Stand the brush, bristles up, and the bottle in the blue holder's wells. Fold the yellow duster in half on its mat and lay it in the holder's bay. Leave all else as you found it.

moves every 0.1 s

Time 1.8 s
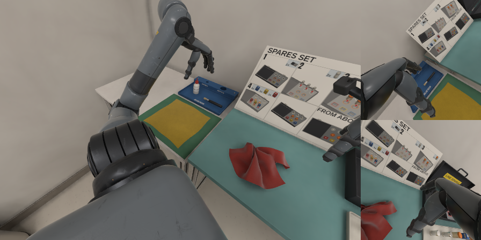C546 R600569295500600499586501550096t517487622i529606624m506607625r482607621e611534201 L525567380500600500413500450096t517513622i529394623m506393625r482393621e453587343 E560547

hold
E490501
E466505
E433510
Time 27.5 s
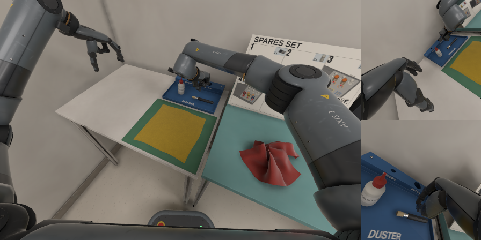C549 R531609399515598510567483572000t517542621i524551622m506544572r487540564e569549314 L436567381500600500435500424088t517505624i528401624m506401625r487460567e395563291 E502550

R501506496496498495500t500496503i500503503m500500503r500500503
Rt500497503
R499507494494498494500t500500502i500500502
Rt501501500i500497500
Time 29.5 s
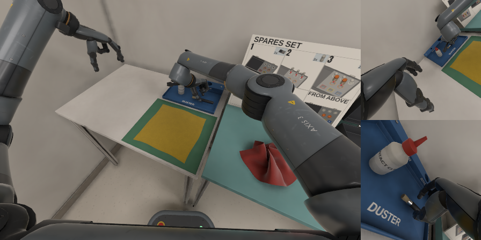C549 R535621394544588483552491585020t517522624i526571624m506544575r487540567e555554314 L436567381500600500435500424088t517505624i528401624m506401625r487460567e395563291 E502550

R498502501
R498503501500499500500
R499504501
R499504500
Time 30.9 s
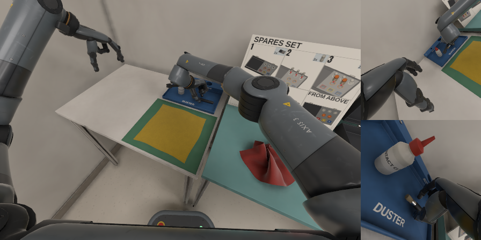C549 R534624395544588483551491585020t517522623i526571624m506544575r487540567e554555314 L436567381500600500435500424088t517505624i528401624m506401625r487460567e395563291 E502550

R501501499t500504500i500497500
Rt500505500
Ri499497500
R501501500t501504500i500497500
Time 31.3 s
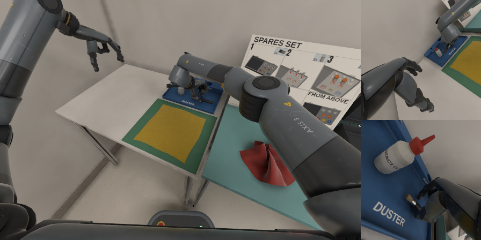C549 R534624394544588483551491585014t516525624i525568624m506544575r487540567e554555314 L436567381500600500435500424088t517505624i528401624m506401625r487460567e395563291 E502550

Rt501504500i500497500
Ri500497500
Rt500504500i499496500
Rt500504500
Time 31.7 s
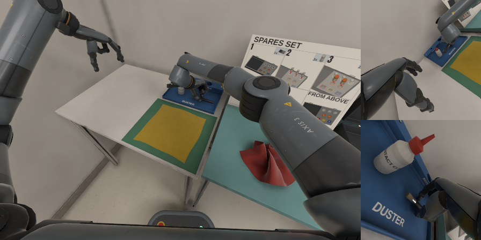C549 R535624395544588483551491585009t517529624i525566625m506544575r487540567e554555314 L436567381500600500435500424088t517505624i528401624m506401625r487460567e395563291 E502550

Rt500504500i500496500
Rt500504500i500495500
Rt500504500
Rt500504500i499494500
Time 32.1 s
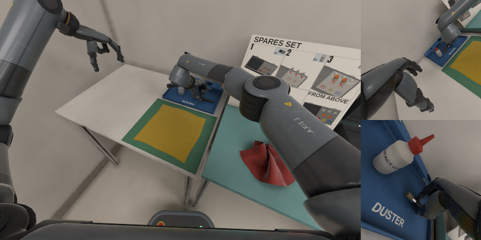C549 R535624395544588483551491585003t517534624i525563625m506544575r487540567e554555314 L436567381500600500435500424088t517505624i528401624m506401625r487460567e395563291 E502550

Rt501502499i500496499
R500500499t501507498i499491497m500500498r500500498
R499497499t502512495i499486494m500500497r500500497
R499494499t501512496i499489495m500500497r500500497
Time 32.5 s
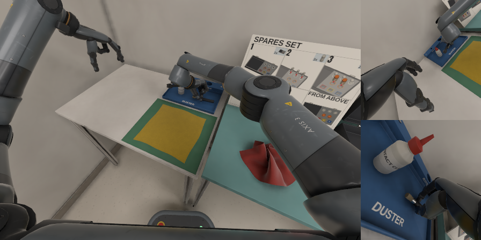C549 R534623394544588483551491585001t516535623i525560625m506544573r487540565e554555314 L436567381500600500435500424088t517505624i528401624m506401625r487460567e395563291 E502550

R500493499t502507498i500494498m500500497r500500497
R500494500t503505499i500496499m500500497r500500497
R500496500m500500497r500500497
Rm500500497r500500497
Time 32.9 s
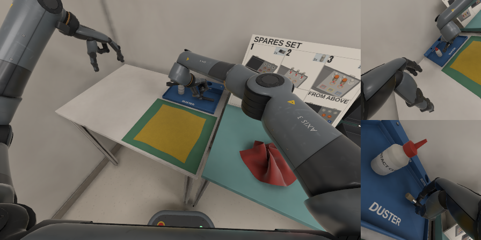C549 R534621394544588483551491585002t517534623i525561625m506544569r487540561e555554314 L436567381500600500435500424088t517505624i528401624m506401625r487460567e395563291 E502550

Rm500500497
hold
Rt501506498m500500498r500501499
R499498500501501500500
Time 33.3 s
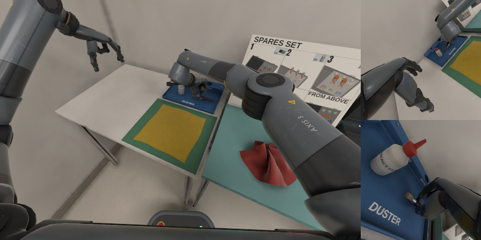C549 R534621394544588483551491585002t517535623i525561625m506544566r487541559e555554314 L436567381500600500435500424088t517505624i528401624m506401625r487460567e395563291 E502550

R499494498504501502500
R499488498508502506500
R499482501512504510500
R497479506515505513500r500501499
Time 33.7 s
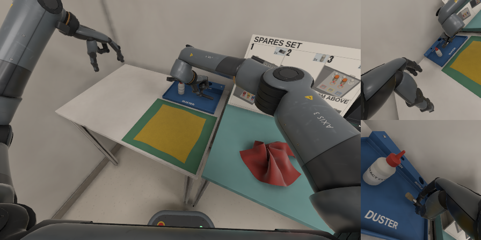C549 R533615395533594495557485581001t516535623i525561625m506544565r487541559e562550314 L435567381500600500435500424088t517505624i528401624m506401625r487460567e395563291 E502550

R496479512518506516500
R496479517519506517500
R495480518519506518500
R495481518518506519500
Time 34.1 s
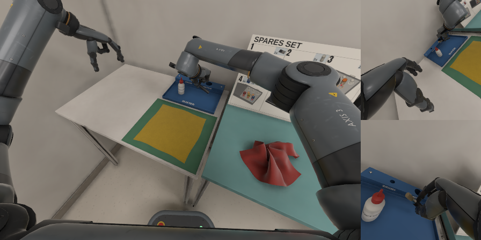C549 R530606403508597521569479570001t516535623i525561625m506544565r487542558e571547313 L436567381500600500435500424088t517505624i528401624m506401625r487460567e395563291 E502550

R496481519518506519500
R496483519518506518500
R494487519518506519500
R494491521516506521500t502507499i499493498
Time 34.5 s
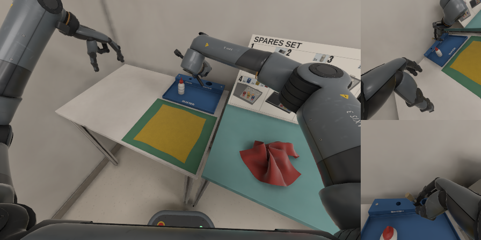C549 R527599413484587547580484558001t516535623i525561625m506544565r487542558e576547313 L436567381500600500435500424088t517505624i528401624m506401625r487460567e395563291 E502550

R494494523515504522500t502508498i499491497m500501499
R494497523514504523500t502510497i499490496r500501499
R494498523513504523500t502511496i499489496
R495500524512503521500t503512496i499488496m500500499
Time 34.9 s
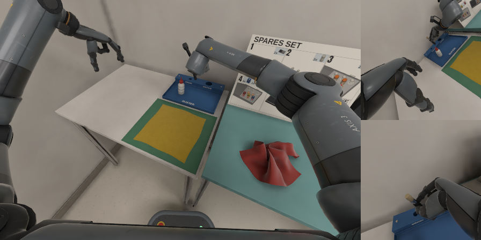C549 R523597424460566564586502551001t516535623i525560624m506545564r486543557e576552312 L436567381500600500435500424088t517505624i528401624m506401625r487460567e395563291 E502550

R496502523511503519500t503513496i499487496
R498504519508502516500i499487495
R500504513505501510500
R500502507503501505500
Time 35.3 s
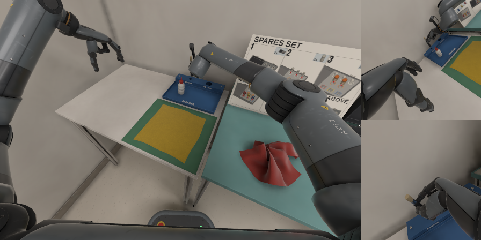C550 R522598432451550571586515549001t515535623i525560624m506545563r486543557e573557313 L436567381500600500435500424088t517505624i528401624m506401625r487460567e395563291 E502550

R500501503t504511497i499490497
Rt504507498i500494498
Rt504505499i500496499
Ri499495498m500500501
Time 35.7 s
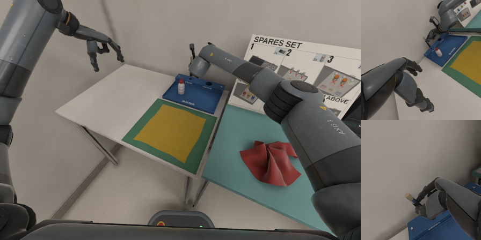C549 R522598432450549572586515549002t517535623i525561625m506545563r486543557e572557313 L436567381500600500435500424088t517505624i528401624m506401625r487460567e395563291 E502550

R500501499500500501500t502505499r500499501
R500503499499500503500
R500505499497500504500
R500505499497500504500
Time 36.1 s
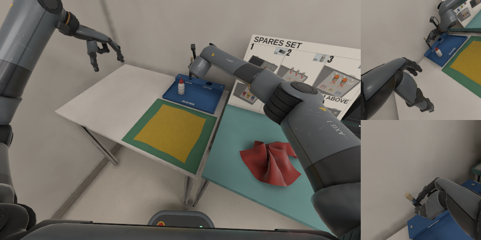C549 R522599432448548571585520548002t517534624i525560624m506545564r487542558e573558313 L436567381500600500435500424088t517505624i528401624m506401625r487460567e395563291 E502550

R501505499498500504500
R501505499498499503500
R500505500
R500505500
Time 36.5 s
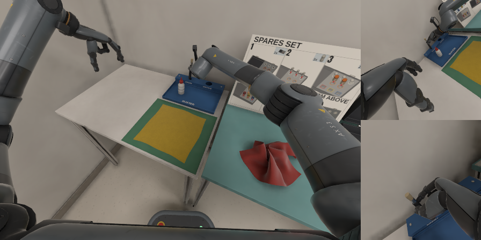C549 R522602432446548569584524549002t517534624i525560624m506545564r487542558e573559313 L436567381500600500435500424088t517505624i528401624m506401625r487460567e395563291 E502550

R500506499
R500505500
R500506500
R500508500t500508497i499494498
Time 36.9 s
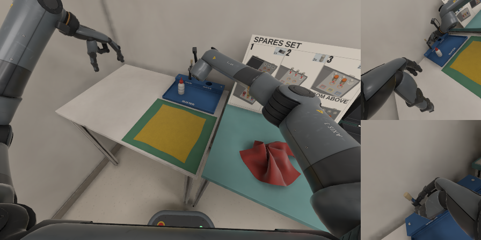C549 R522604432446548569584524549000t518536623i525558624m506545564r487542558e573560313 L436567381500600500435500424088t517505624i528401624m506401625r487460567e395563291 E502550

R500499501t500509497i499493498r500500499
Rt499502499i500498499
R500496499i500499500
hold
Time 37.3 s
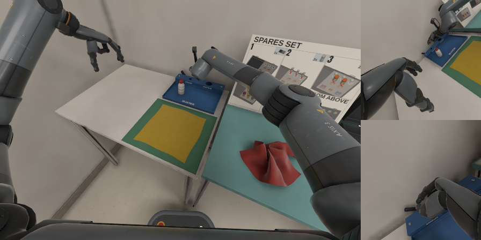C549 R522603432446548569584524549000t517540621i524554623m506545564r487542557e573560313 L436567381500600500435500424088t517505624i528401624m506401625r487460567e395563291 E502550

hold
Rt500501500
Rt500502500i500498500
Rt500494502i501506502m500499502r500500502
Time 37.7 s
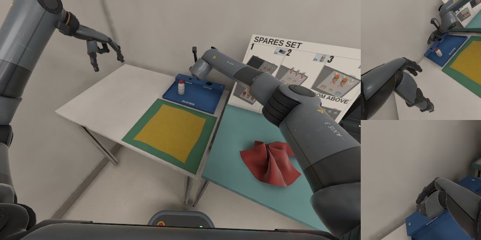C549 R522603432446548569584524549000t517541622i524554623m506545564r487542557e573560312 L436567381500600500435500424088t517505624i528401624m506401625r487460567e395563291 E502550

Rt500499502i500501502m500499511r500498510
Ri500499501m500499510
Rt500503500i500496500
Rt500504500i500495500
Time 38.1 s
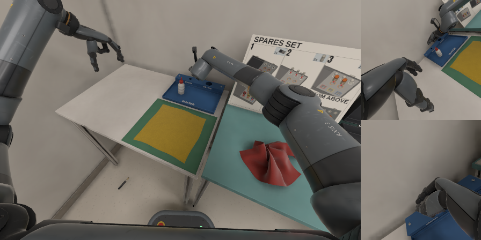C549 R522603432446548569584524549000t517540623i524554625m506544575r487540567e573560312 L436567381500600500435500424088t517505624i528401624m506401625r487460567e395563291 E502550

Rt500501500i500497500
Rt500506498i499494497m500500499r500500499
Rt501512496i499488495m500500497r500500497
Rt502516495i499486494
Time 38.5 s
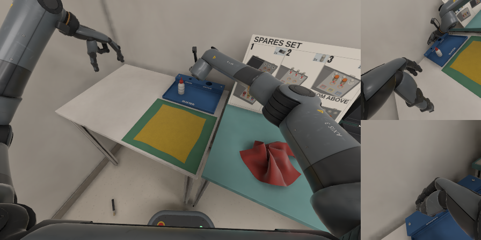C549 R522603432446548569584524549000t516542623i524551624m506544573r487540565e573560312 L436567381500600500435500424088t517505624i528401624m506401625r487460567e395563291 E502550

Rt502514495m500500497r500500497
Rm500500497r500500497
Rt503513495m500500497r500500497
Rm500500497r500500497
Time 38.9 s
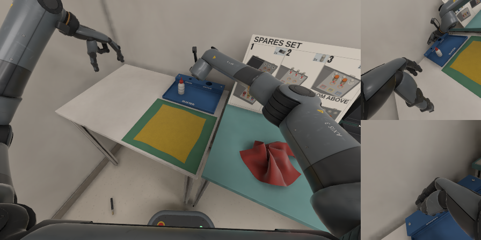C549 R522603432446548569584524549000t515544623i524551624m506544569r487540561e573560312 L436567381500600500435500424088t517505624i528401624m506401625r487460567e395563291 E502550

Rm500500497r500500497
Rm500500497
Rm500500497r500501498
R500499499m500500497
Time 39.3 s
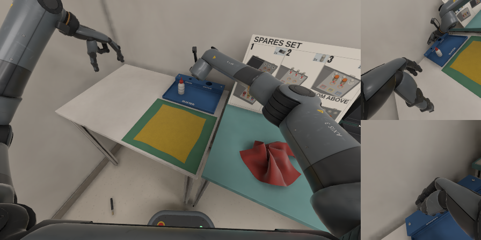C549 R522603432446548569584524549000t515544623i524551624m506544565r487541558e573560312 L436567381500600500435500424088t517505624i528401624m506401625r487460567e395563291 E502550

R500497499m500501498r500501499
R500495500499500499500r500501499
R498495502496500497500r500501499
R497496502494500496500r500501499
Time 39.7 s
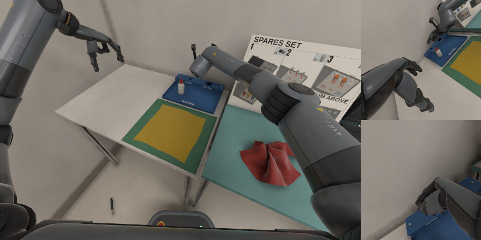C549 R521601432448552567585524548000t515544623i524551624m506545564r487542557e571559313 L436567381500600500435500424088t517505624i528401624m506401625r487460567e395563291 E502550

R497499502495500496500
R498502501
R500504500
R500505500
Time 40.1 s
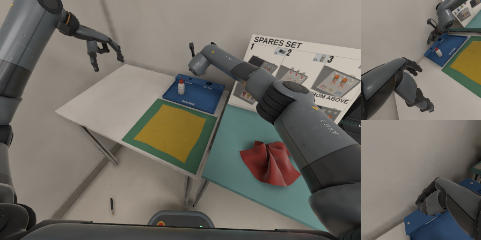C549 R521603432449556565585523547000t515544623i524551624m506545564r486543556e568558313 L436567381500600500435500424088t517505624i528401624m506401625r487460567e395563291 E502550

R500505500
R500505500
R501505500
R501505500
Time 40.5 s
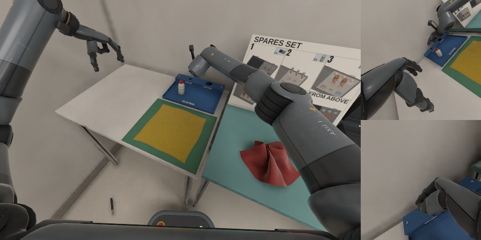C549 R521605432449556566585523547000t515544623i524551624m506545564r486543556e567559313 L436567381500600500435500424088t517505624i528401624m506401625r487460567e395563291 E502550

R500506499
R500506499
R500505500
R500505500
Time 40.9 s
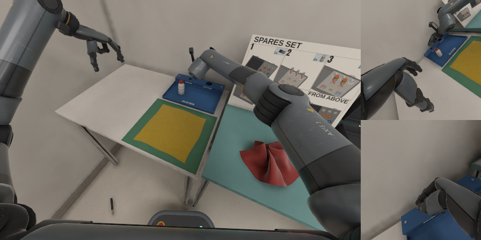C549 R521607432449556566585523547000t515544623i524551624m506545564r486543556e567560313 L436567381500600500435500424088t517505624i528401624m506401625r487460567e395563291 E502550

R500505500
R500505500
R500505500
R500505500
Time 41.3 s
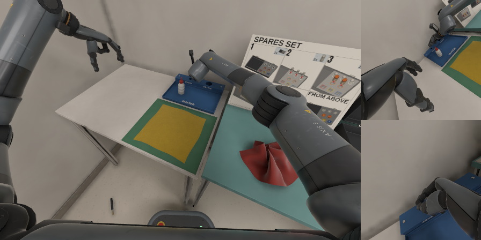C549 R521610432449556566585523547000t515544623i524551624m506545564r486543556e566561313 L436567381500600500435500424088t517505624i528401624m506401625r487460567e395563291 E502550

R500505500
R500504499
hold
R501500500
hold
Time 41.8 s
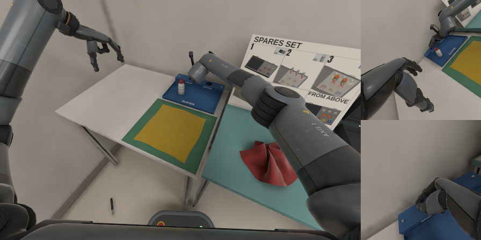C549 R521611432449556566585523547000t515544623i524551624m506545564r486543556e566562313 L436567381500600500435500424088t517505624i528401624m506401625r487460567e395563291 E502550

R500500500
hold
Lt500502500i500499501m500509499
Lt500504499i500496500m500529491
Lt500506499i501495500m500547471
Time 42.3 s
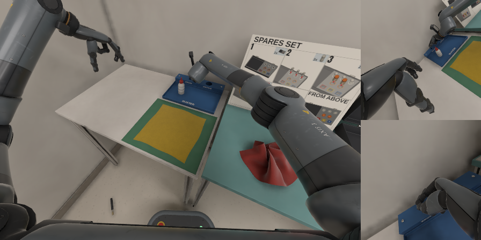C549 R521611432449556566585523547000t515544623i524551624m506545564r486543556e566562313 L436567381500600500435500424081t517508623i529398625m506423619r487460567e395563291 E502550

Lt500506499i500496499m500542459
Lm500523463
Lm500507480
Lm500501492
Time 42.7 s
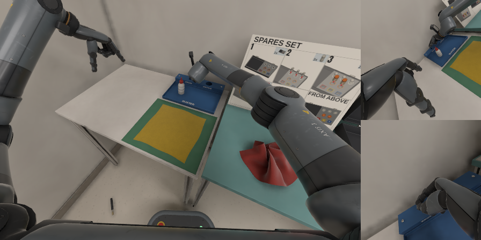C549 R521611432449556566585523547000t515544623i524551624m506545564r486543556e566562313 L436567381500600500435500424070t517513622i529397624m506456577r487460567e395563291 E502550

Lm500500497
R500499499t503512496i499488495 L498500498t500497501i500503500
R502495497t503505498i500494497m500500503r500499503 L493501493t500491502i499509501
R504490493t502495500i500504500m500498507r500499505 L486502486501500501500t500486501i499510500
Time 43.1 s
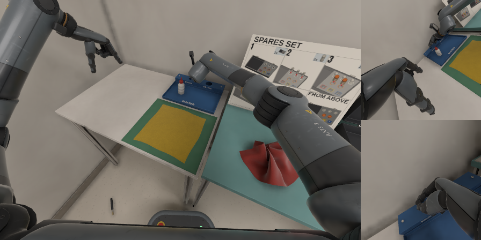C550 R522610431449556566585523547000t516543623i524552624m506544565r487542558e567562313 L433568379500600500435500424059t517507624i528406627m506456575r487460567e394564289 E502550

R506484486499499499500t502490500i501509500m500500507r500497507 L475503476502499502500t500486497i499506498
R509479478498497497500t501491501m500500506r500498507 L467505468503499503500t500489494i500503498
R511475470497494493500m500500505 L463506463503499503500t500489487i500505492
R512475464496490489500r500501503 L462506462503499503500t500488487i499511486
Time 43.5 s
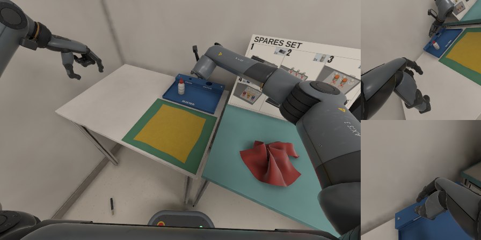C549 R526601420450562561584518552002t517533624i525560624m506543574r487540566e582557311 L418570365496600505437502422037t517489614i527415621m506456575r487460567e384565273 E502550

R513475459495486486500t500499500m500500502 L461506462502499503500t500489491i499511486
R513475456493484485500 L461507463502499503500t500490496i499510491
R513475455493484484500 L461507463502499503500i499510497
R512476455493484484500 L460509462502499503500t500496499i499506499
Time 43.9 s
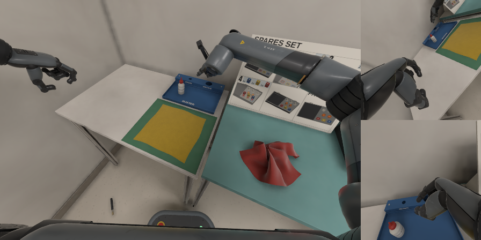C549 R532591401454577544573505569003t517533624i525560624m506544575r487541567e599546303 L401573349492599510438503421019t517478608i526429609m506456575r487460567e380571254 E502550

R511478454493483484500 L461512463502499503500i500504500
R510481452494483485500 L462516465502498503500i500502500
R510484451494483486500 L463522467502498504500t500499500
R509486450494483487500 L464527469502499504500t500501500i500503499
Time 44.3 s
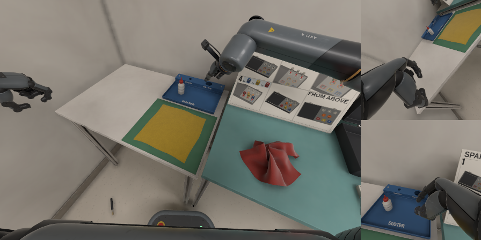C549 R537583379464590526554497584003t517533624i525560624m506544575r487541567e611538292 L384581334487598515440504420016t517476607i526432609m506456575r487460567e383583240 E502550

R508487450495483487500 L464530470502499503500i500500499
R508488450495482487500 L464531470502498503500t500499500i500499500
R508488449495482487500 L465531470502498504500
R508488449495483487500 L466531470503499504500
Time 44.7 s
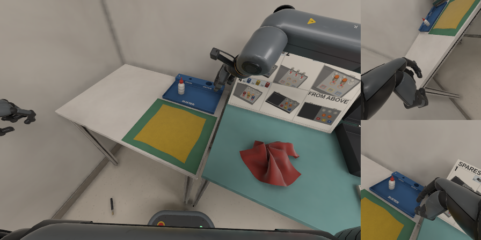C549 R541578356477597513529494595003t517533624i525560624m506544575r487541567e619532279 L368594321481596519441504419015t517475607i526432609m506456575r487460567e389593227 E502550

R507488449495483487500 L467532471503499504500
R507487450495483487500 L468534472502498504500
R507488452495484487500 L472538474502498503500
R506490457495486489500 L476541475503498503500
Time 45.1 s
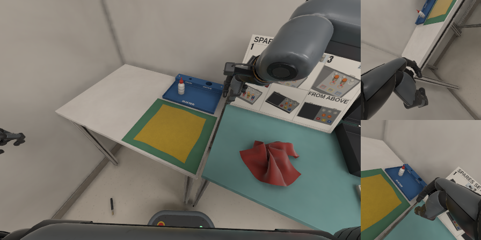C549 R545573334494600503505497600003t517533624i525560624m506544575r487541567e625527265 L354610309476594522443505418015t517475607i526432609m506456575r487460567e397599217 E502550

R504493469496489492500 L479543477503499504500
R503496482497493495500 L480545478502499504500
R501498492 L480546478502498503500
R500499498 L481546479503498503500
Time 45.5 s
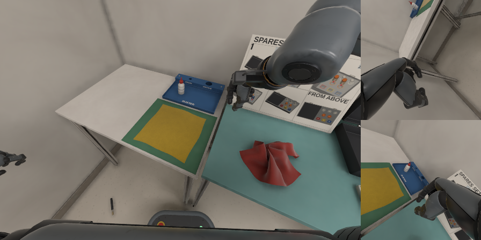C549 R546572327500600500496500600003t517533624i525560624m506544575r487541567e626526259 L345630299471592526445506417015t517475607i526432609m506456575r487460567e405604211 E502550

L485548482502499503500
L489549486501499502500
L493552491501499502500
L497552495
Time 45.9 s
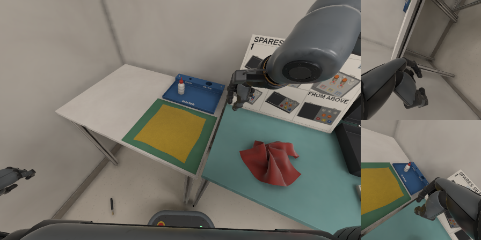C549 R546572327500600499496501600003t517533624i525560624m506544575r487541567e626526260 L340652293468591527446506416015t517475607i526432609m506456575r487460567e411609211 E502550

L499551497501500501500
L499546498
L499533498
L500519499500499501500
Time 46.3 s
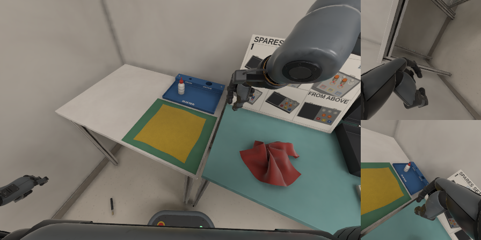C549 R546571327500600499496501600003t517533624i525560624m506544575r487541567e626526260 L340670292467590528446506416015t517475607i526432609m506456575r487460567e413612215 E502550

L500508499
hold
hold
hold
B496500496
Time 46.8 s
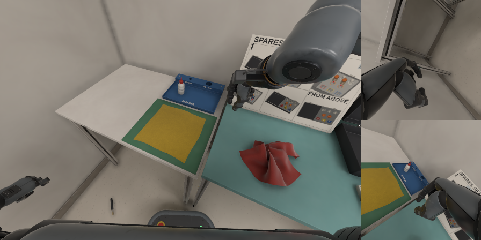C549 R546572327500600499496501600003t517533624i525560624m506544575r487541567e626526260 L340671292466590528446506416015t517475607i526432609m506456575r487460567e413612215 E502550

B486500487
B474501475
L501498498 B463501464
R501498496 L501498499 B453502455
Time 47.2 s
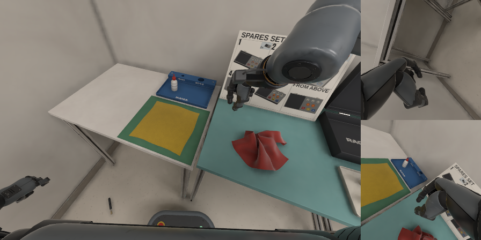C550 R546572327500600499497501600003t517533624i525560624m506544575r487541567e626526259 L340671292466590528446506416015t517475607i526432609m506456575r487460567e413612215 E502550

R501499498 B445503449
L500500501 B439503443
B437503443
B437503442
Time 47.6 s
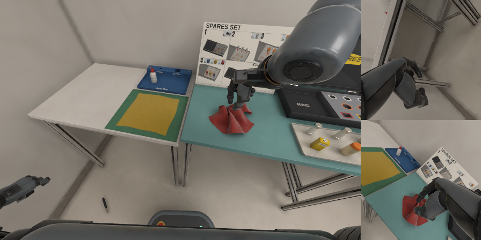C549 R546572327500600499496501600003t517533624i525560624m506544575r487541567e626526259 L340671293466590528446506416015t517475607i526432609m506456575r487460567e413613215 E502550

L500501500500501500500 B440503444
B445503449
B453502456
B462502465
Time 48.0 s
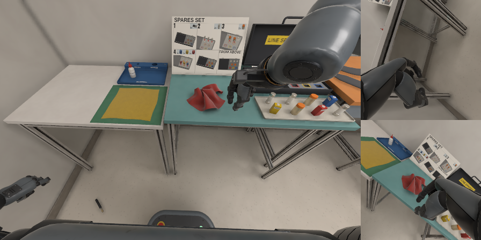C549 R546571327500600500496500600003t517533624i525560624m506544575r487541567e626526260 L340671293466590528445506416015t517475607i526432609m506456575r487460567e413613216 E502550

R499501502 L499500500 B472501476
B485501487
R499501503 L499501499
hold
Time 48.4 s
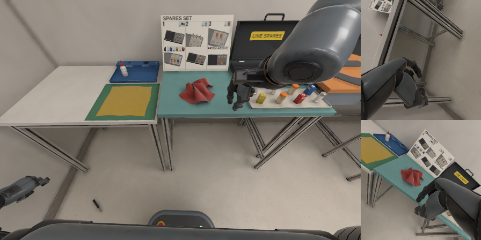C549 R546571327500600500496500600003t517533624i525560624m506544575r487541567e626526260 L340671292466590528445506416015t517475607i526432609m506456575r487460567e413612216 E502550

L500501501
hold
hold
hold
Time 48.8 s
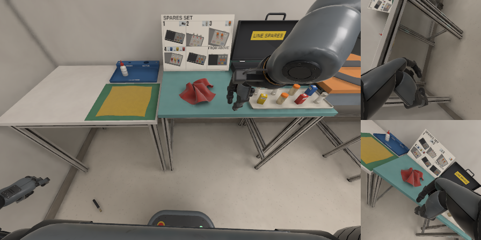C549 R546571327500600499496501600003t517533624i525560624m506544575r487541567e626526260 L340671292466590528445506416015t517475607i526432609m506456575r487460567e413612215 E502550

hold
R500500500
hold
hold
